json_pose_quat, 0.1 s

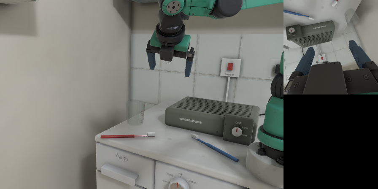R 258 85 237, 24 -66 -71, 97 20 14, 76. Camera 54 575 287, 48 -85 -22, -87 -50 3
{"arm": {"position": [0.258, 0.085, 0.237], "rotation": [0.331, 0.604, 0.701, -0.183], "gripper": 0.076}}

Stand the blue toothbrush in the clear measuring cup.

{}
